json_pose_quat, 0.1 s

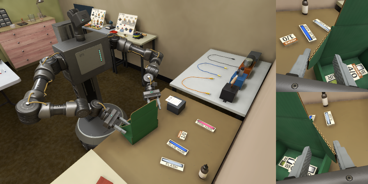R 653 -161 141, 82 33 -47, 37 -93 0, 46. L 678 68 140, 74 -49 -47, -55 -83 0, 47. Base. Camera 1142 -508 867, -57 54 -62, 71 70 -5
{"right": {"position": [0.653, -0.161, 0.141], "rotation": [0.098, -0.841, -0.163, -0.506], "gripper": 0.046}, "left": {"position": [0.678, 0.068, 0.140], "rotation": [0.148, 0.820, -0.248, 0.494], "gripper": 0.047}, "base": [0.000, 0.000, 0.000]}

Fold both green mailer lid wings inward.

{"right": {"position": [0.654, -0.161, 0.141], "rotation": [0.098, -0.841, -0.164, -0.506], "gripper": 0.055}, "left": {"position": [0.678, 0.067, 0.140], "rotation": [0.147, 0.820, -0.250, 0.493], "gripper": 0.055}}
